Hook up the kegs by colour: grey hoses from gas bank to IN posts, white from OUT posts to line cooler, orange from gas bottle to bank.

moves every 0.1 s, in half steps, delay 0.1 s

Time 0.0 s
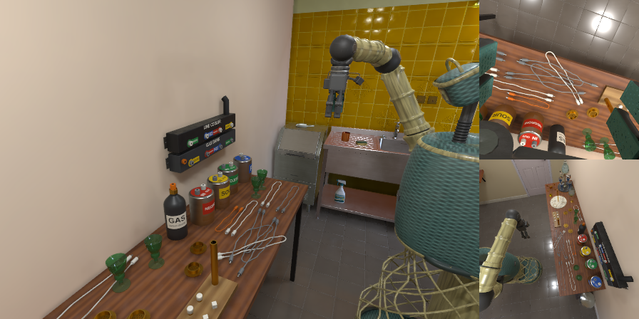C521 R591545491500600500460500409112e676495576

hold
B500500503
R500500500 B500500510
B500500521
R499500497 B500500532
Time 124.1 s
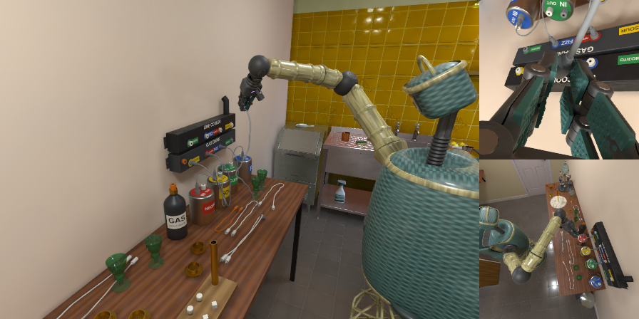C521 R506548562473576560409500459015e629522573

R484592584499476502500e530570568
R486592579499476502500e531568561
R485594580501478503500e533568558
R485596585501478503500e532570555
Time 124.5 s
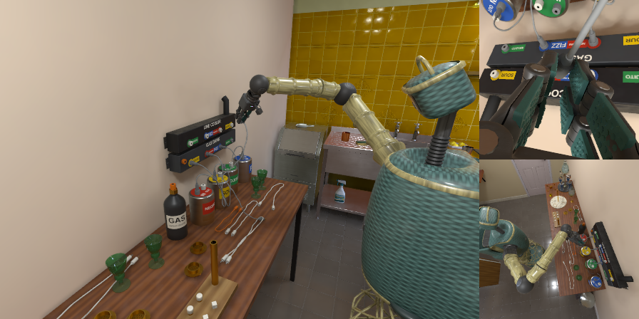C521 R502568580462575554418499443015e636536587

R485592585501476503500e535568550
R490588589501476503500e539570547
R497580593503476504500e541566542
R503572598503476504500e547566540
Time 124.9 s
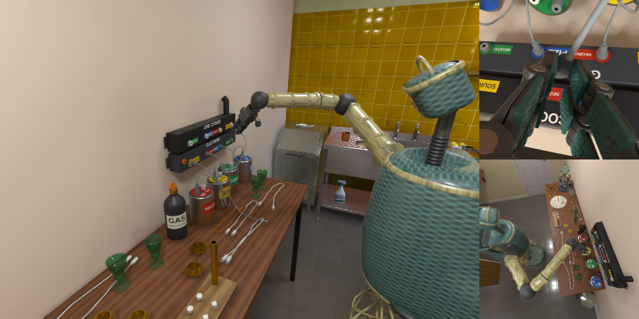C521 R499587599452574547429499430015e643550598

R509564604503478504500e547564536
R517554610503478506500e553562532
R523542613503476506500e555560528
R531528615504478505500e553552523
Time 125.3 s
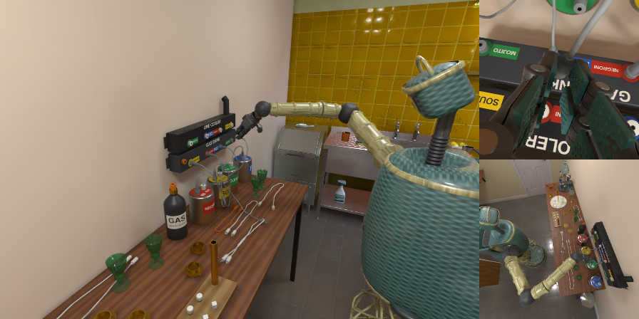C521 R501599623443572540442498419015e653563605

R533520614504480505500e547544518
R531514618504482505500e540540514
R527510618504484505500e524534510
R507510607503488504500e497522505
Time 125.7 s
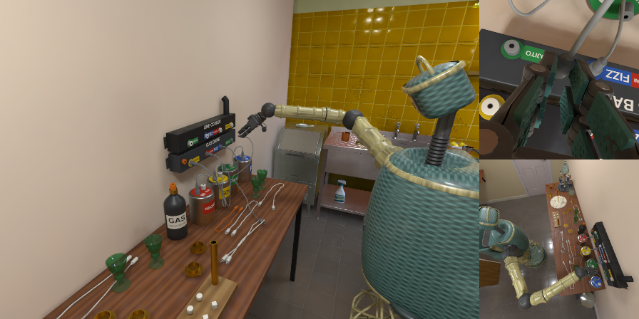C521 R507603648435569532455499411015e662573610

R485508594503492504500e470516502
R467502564504496502500e451508499
R461500532
R471496508
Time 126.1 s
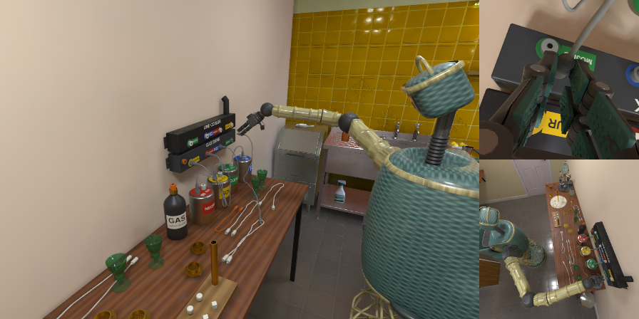C521 R504605667432567529460499408015e658577610

hold
hold
hold
hold
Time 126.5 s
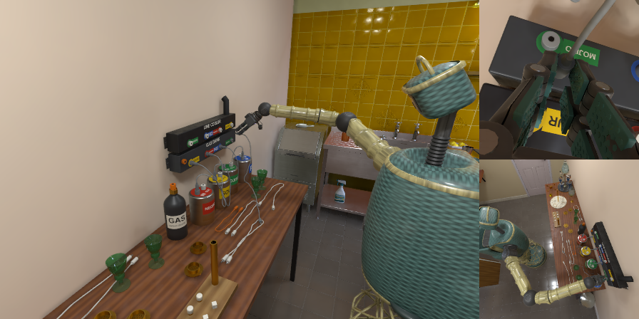C521 R501605667432567530460500409015e654577610

hold
R497496494
hold
hold
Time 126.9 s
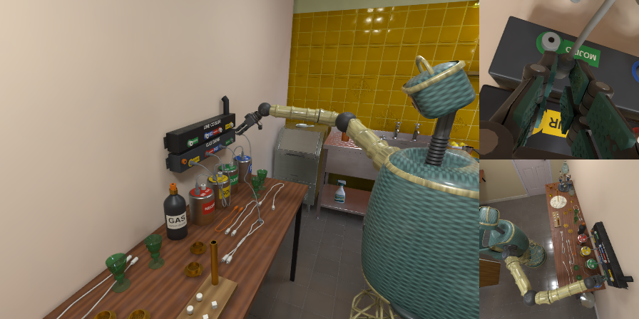C521 R501605667432567530460500408015e653577610

hold
hold
hold
hold
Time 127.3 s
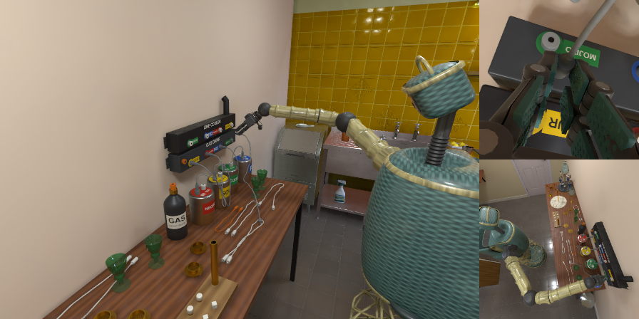C521 R501605667432567530460500408015e653577610

R500518504
R500540513
R500556518500498500500
R497558519
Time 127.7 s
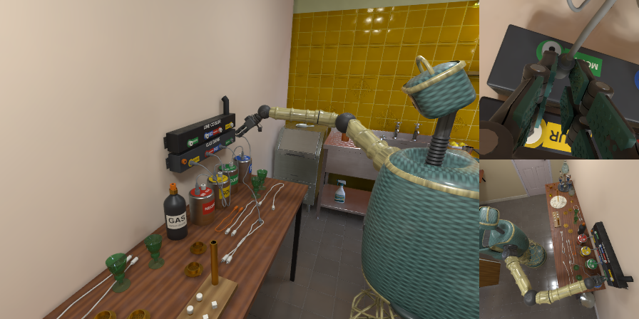C521 R501610669432567530460500408015e653578610

R494544517
R487526511
R485510508
R486500506e482512500
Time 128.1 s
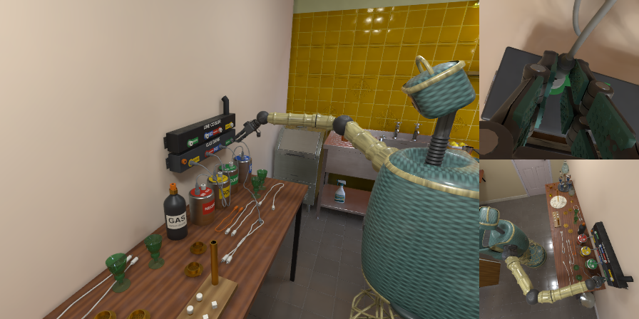C521 R499619673432567529461500408015e650582610

R487498504e485510499
R487500504502500501500e486502497
R486500502
R483498502501500503500
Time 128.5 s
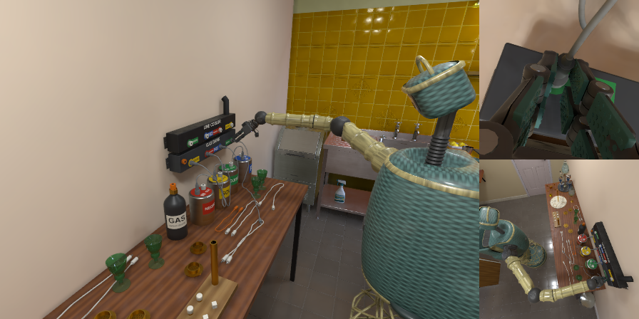C521 R496620674432567529461500408015e647583610

hold
hold
hold
R494498499
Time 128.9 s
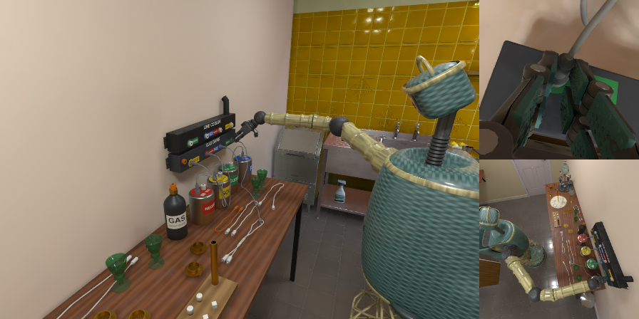C521 R495620675431567529461499408015e645583610

hold
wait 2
R484500501
R476500503503500504500
R469500504
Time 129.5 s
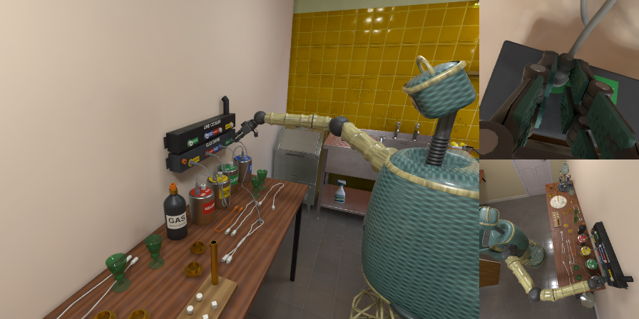C521 R495620675432567529461499408015e644583609

R466502505502498505500
hold
R469502504
R469502504
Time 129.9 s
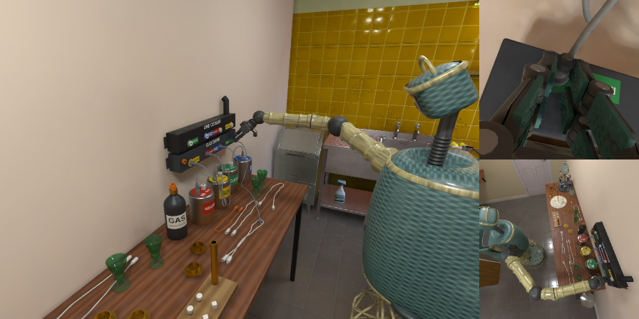C521 R494619675432568529460499408015e641583609

hold
R470502502
R477502501502498505500
R487500500503500504500
R494500499501500503500
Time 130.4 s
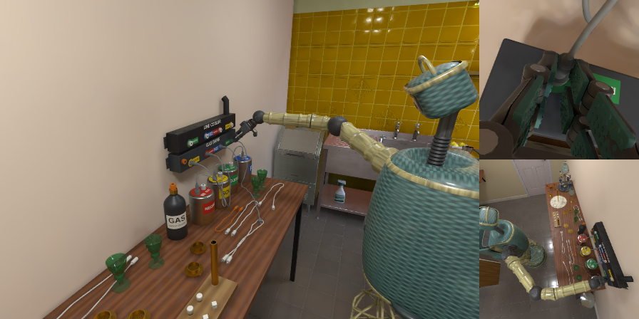C521 R494619675433568529460499408015e641583609

R501498498500500500500
R502498496
R502498496
R504498497
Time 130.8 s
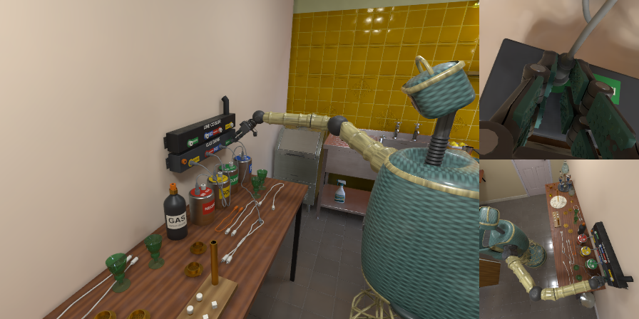C521 R494619675433568529460500408015e642582609

hold
R505498498498500499515
R505498498
R504498497
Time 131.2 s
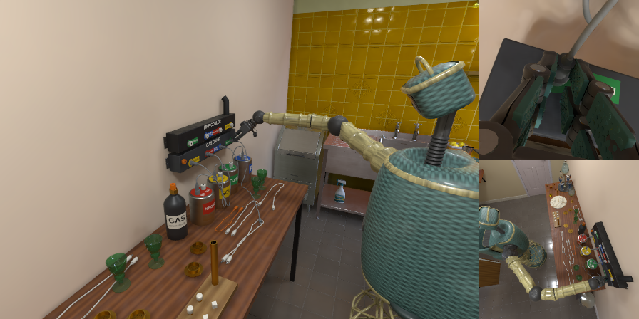C521 R494620675432568529460499408018e643582609

hold
R494498495
hold
hold
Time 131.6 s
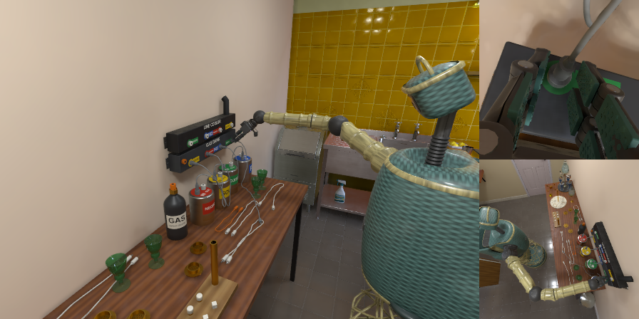C521 R495620675433568529460499408030e643582609

hold
hold
hold
R501498498
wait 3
R516482490
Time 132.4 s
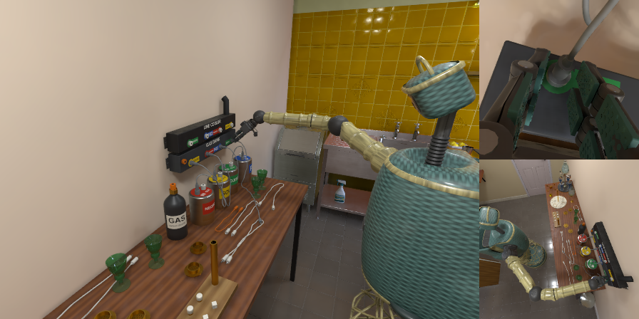C521 R495619675433568529460499408030e643582609

R533466479e546492506
R553456455501496498500e570490509
R562464428501492494500e581488508
R559478404502480488500e576490506
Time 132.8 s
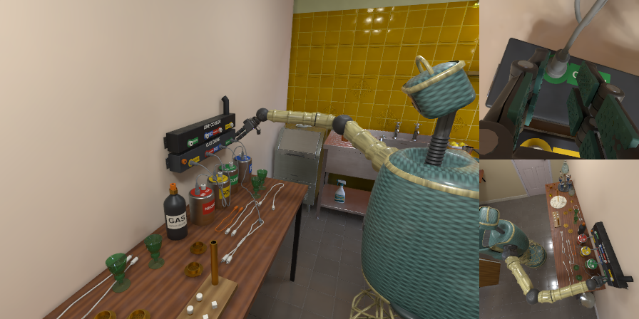C521 R501614671433569528461500408030e652580610

R551498389504466479500e562498503
R545514382504454475500e546506503
R539526381500446473500
R533536380500440473500
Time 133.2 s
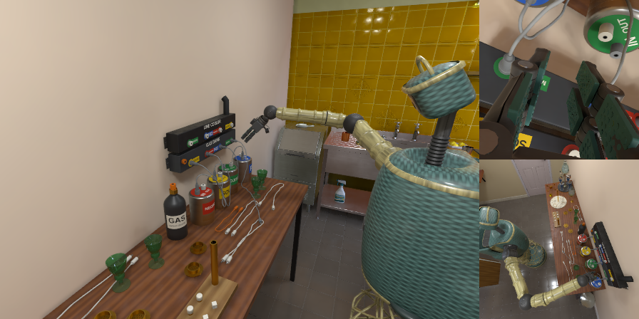C521 R513613649437576517482507402030e666580611

R525546382501438476500
R519556384498438478500
R517562389496438482500e482520504
R514570390494434486500e478524504
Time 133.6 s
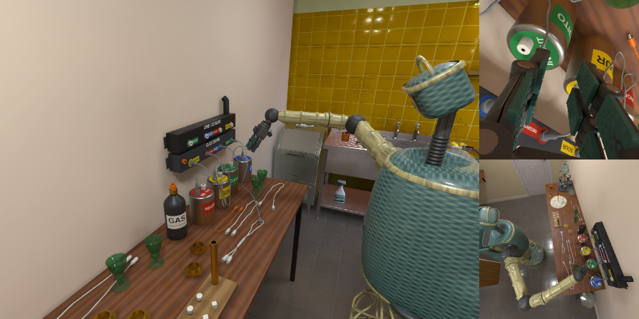C521 R520622624449586493527508404030e668581612

R512572394493434487500e467522503
R510572393491436491500e467526503
R510572393489436494500e462530503
R510574393486436497500e461534502
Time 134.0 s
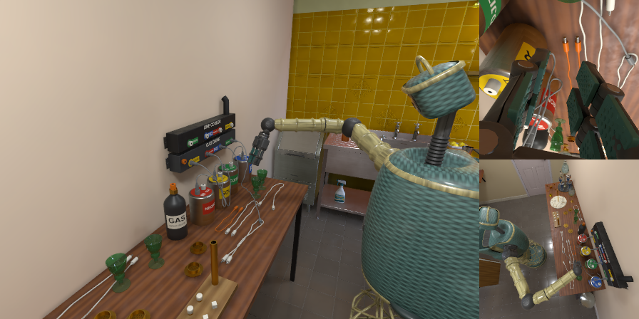C521 R523637602466589469568500427030e663586613

R511572395484438501500
R512574394480438503500
R511572395478440507500
R512574398478444509500
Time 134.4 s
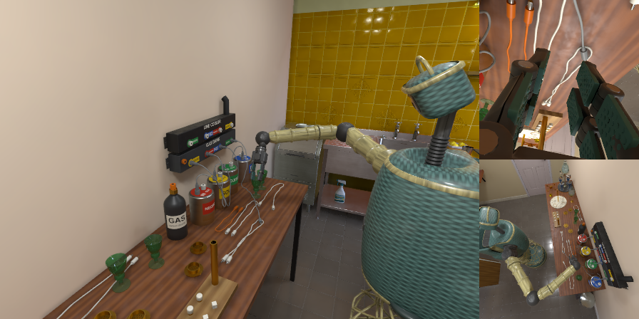C521 R526653579486584448594495465030e654593613

R512576403478448509500e448552496
R510582415480458508500e455554495
R508580432484472505500e464550495
R505568460489484503500e475538496
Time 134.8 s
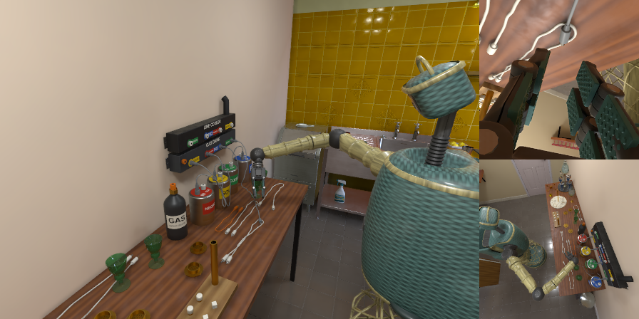C521 R529670559503575434600498503030e644603612

R501548485e484526496
R502528496500498500500
R501508498
hold
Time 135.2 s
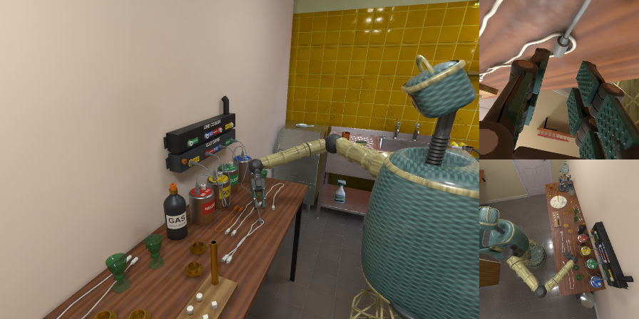C521 R530681554508572431599500511030e641609611

hold
R498516495502502501487
R498534490504504502500
R499540488504504500500
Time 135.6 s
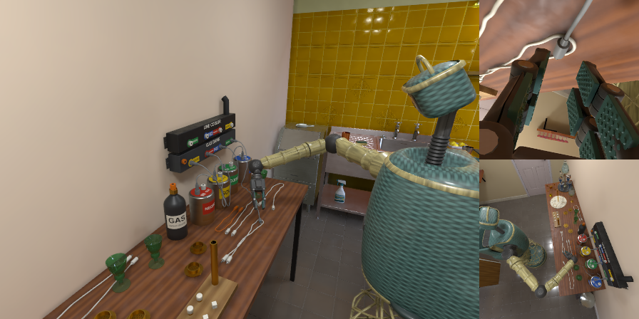C521 R529682554507572431599500510029e640610611

R500534491
R499530493
R500524496502500501500
R501514498
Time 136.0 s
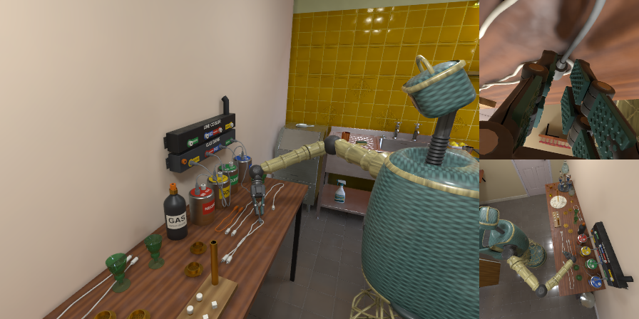C521 R529690552506573432600500509017e639612611

hold
hold
R501498498500500500482
hold
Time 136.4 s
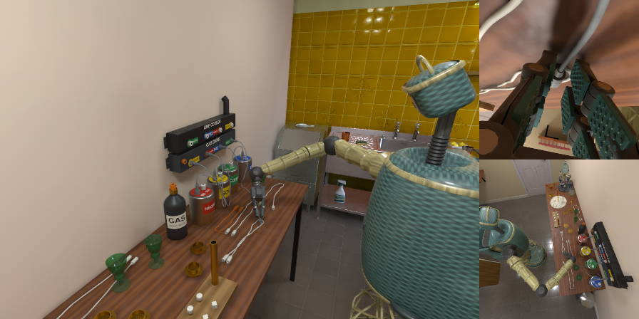C521 R530692552506574433600500509017e639612611

hold
hold
hold
hold
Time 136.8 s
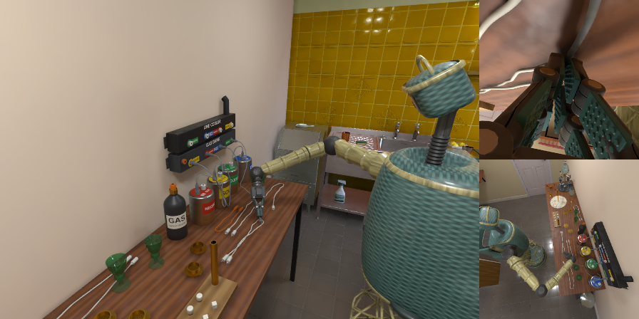C521 R530692552506574433600500509004e639612611

hold
hold
R500480500
R503460499500496500500e508492502
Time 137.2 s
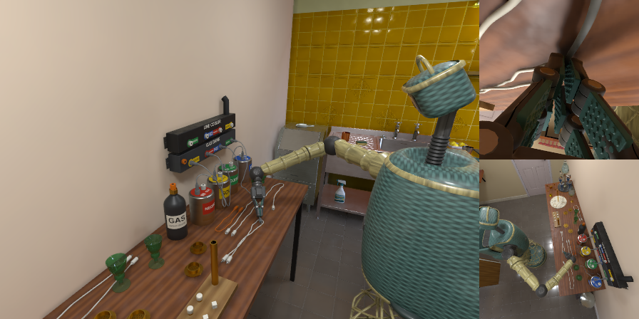C521 R530692552506574433600500509004e639612611

R516456504502488501500
R532466508502478501500
R544480511500472500500
R549496514499472497500
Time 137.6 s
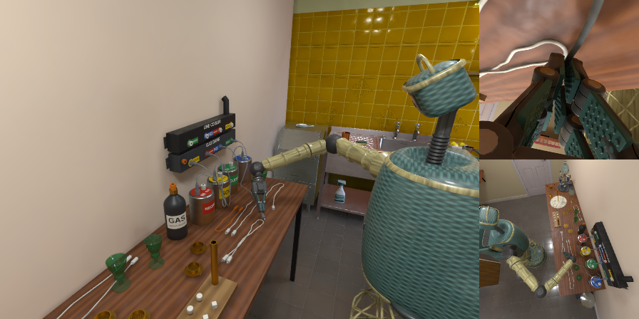C521 R533684553511575434599501517004e641609611

R545516512499472497500
R536530509498474499500
R519538503498482499500
R506536501501490498500
